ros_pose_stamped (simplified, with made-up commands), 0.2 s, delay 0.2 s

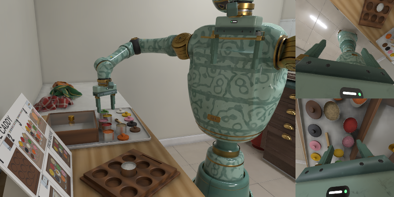R 359 -477 927, 0 5 -100, 100 -2 0, 70. L 357 151 1222, -1 -1 -100, 0 -100 1, 110. Base. Camera 988 446 1296, -68 -68 -27, -71 70 2
right_pose: {position: {x: 0.3589, y: -0.4770, z: 0.9266}, orientation: {x: -0.714, y: -0.699, z: -0.018, w: 0.018}}
right_gripper: {position: 0.0704}
left_pose: {position: {x: 0.3570, y: 0.1510, z: 1.2217}, orientation: {x: 1.000, y: 0.001, z: -0.003, w: 0.005}}
left_gripper: {position: 0.1100}
base: {forward: 0.0000, left: 0.0000, turn_left: 0.000}

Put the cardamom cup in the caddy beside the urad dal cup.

right_pose: {position: {x: 0.3143, y: -0.5676, z: 0.9214}, orientation: {x: -0.734, y: -0.679, z: 0.000, w: 0.005}}
left_pose: {position: {x: 0.3573, y: 0.1511, z: 1.2216}, orientation: {x: 1.000, y: 0.001, z: -0.003, w: 0.005}}
